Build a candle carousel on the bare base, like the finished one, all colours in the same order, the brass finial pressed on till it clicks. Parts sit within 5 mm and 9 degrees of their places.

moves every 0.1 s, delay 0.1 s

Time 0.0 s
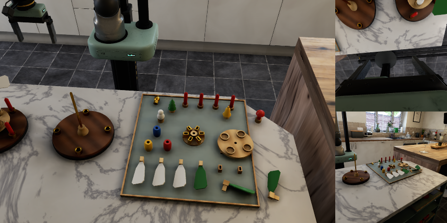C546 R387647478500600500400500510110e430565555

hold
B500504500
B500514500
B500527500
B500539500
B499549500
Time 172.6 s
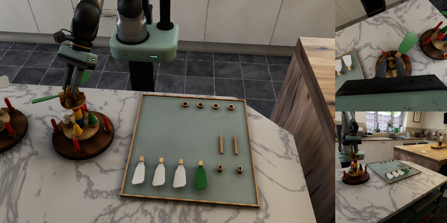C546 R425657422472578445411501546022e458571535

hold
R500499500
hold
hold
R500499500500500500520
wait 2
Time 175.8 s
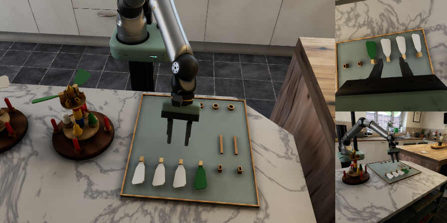C546 R514686390493587451401500514042e489608497

R533523488501496499500
R523518492500497499500
R513511495
R506505498
R501501499500500500500
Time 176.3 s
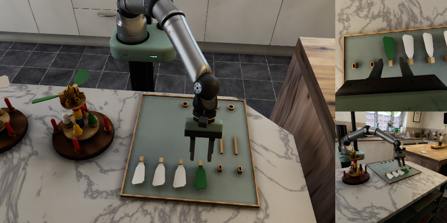C546 R528696385496588452400500509042e494620492

R499500500
hold
R499501500500500500483
R499505500
R499510500
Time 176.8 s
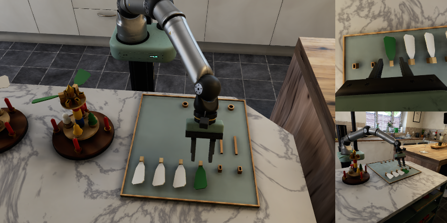C546 R528696384496588452400500509025e494621492

R500513500
R500512500
R500508500
R500505500
hold
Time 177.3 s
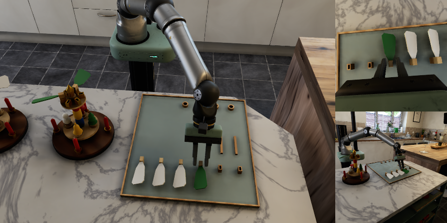C546 R528702385496588452400500509025e495623491

hold
hold
R500500500500500500475
hold
hold
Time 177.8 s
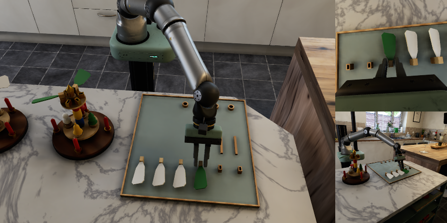C546 R528702385496588452400500509011e495623491

hold
R500495500
R500488500
R496482502
R490480504500498500500
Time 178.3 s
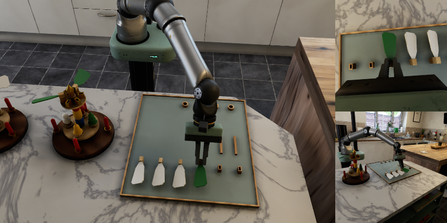C546 R527698385496588452400500509011e494620492

R479477507500494500500
R468475510500490500500
R460474512500488500500
R457474514501488500500
R457476515501488500500
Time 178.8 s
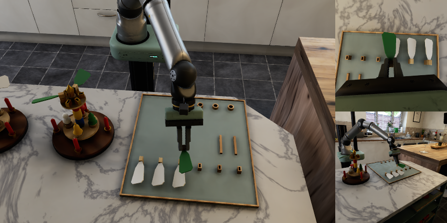C546 R509684391504587452400500491011e477601498

R457477514500487500500
R456477514500487500500
R456477515500487500500
R456477515500487500500
R456477515500487500500e455489517
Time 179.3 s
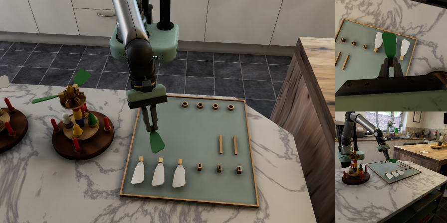C546 R485671399516587454406500467011e453588508

R456478514500487500500
R455479515500487499500
R455479515500487499500
R454479515500487500500
R455480515500487500500
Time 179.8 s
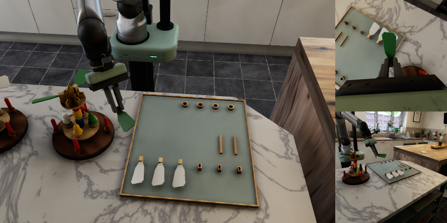C546 R460659408528587459417500444011e432585519

R454481516500487500500
R455484515500488500500
R457486515500488500500
R465492513500490500500
R474499509500494500500
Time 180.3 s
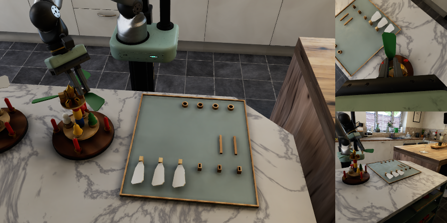C546 R436650416536587466432500427011e418587526

R485503505
R494502502
hold
hold
R501503499502499501500
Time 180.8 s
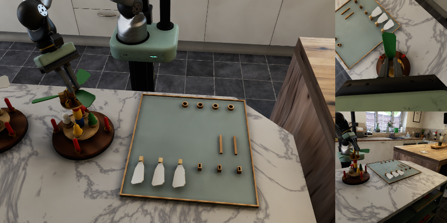C546 R432651418537587467433500426011e416587527

R501506499503499503500
R501507499
R501504500
R500505500
R500507500
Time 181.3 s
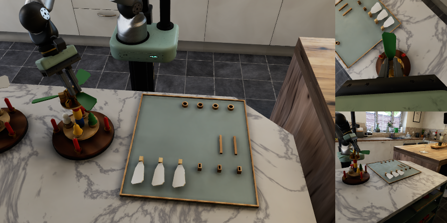C546 R432654417535588469434500425011e417588525

R500508500
R500508500
R500507500
R500506500
R500504500
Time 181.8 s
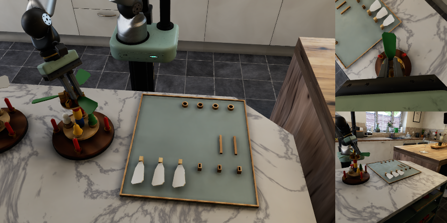C546 R432658417535588469434500425011e416589524

hold
hold
R500501500500500500510
R500501500500500500506
hold
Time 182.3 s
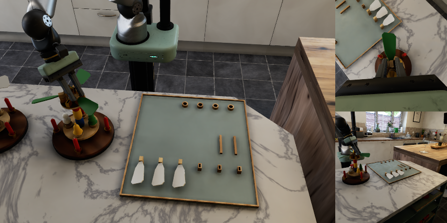C546 R433659417535588469434500425017e416589524

hold
R500495500
R500487500
R503481498500502500500
R509478496500507500500
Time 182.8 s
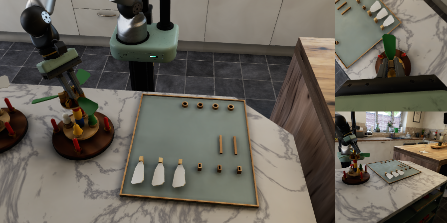C546 R433654417535588469433500426017e417588525

R517481492500511500500
R527488489500513500500
R535498485500515500500
R541506483499516500500
R543512481499516500500
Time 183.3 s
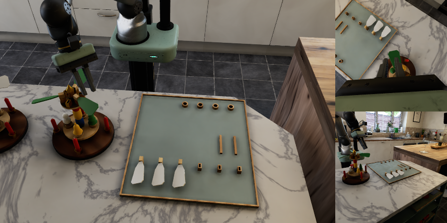C546 R449649410526588460416500446017e430583522

R542519481500515500500
R537524481500515500500
R532529483499516500500
R528534483499516500500
R525538483499516500500
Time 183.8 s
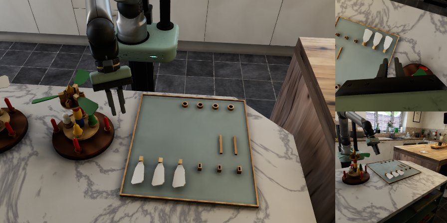C546 R469664400513588454404500473017e446586512

R521542484500516500500
R518544485500516500500
R515544485499515500500
R513542487499515500500
R509535490500512500500e521521483
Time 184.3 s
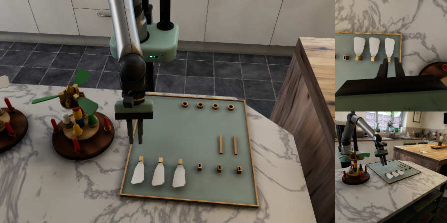C546 R478688391499588452400500503017e463597499

R506526492500507500500
R503516496
R502506499
hold
R499500500
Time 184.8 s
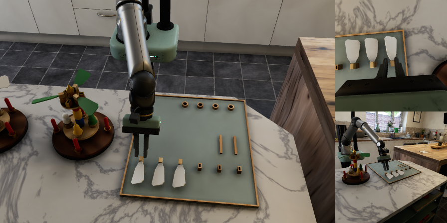C546 R480696389496588452400500509017e466602496

hold
R500500500500500500508
hold
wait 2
R500502500
R499506501
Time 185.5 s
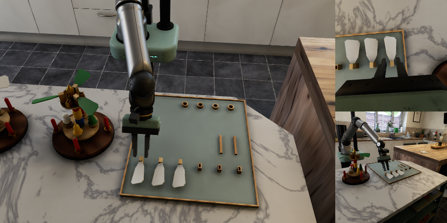C546 R480696389496588452400500509025e466602496

R499510501500501500500
R500512500
R501511500
R500508500
R500505500
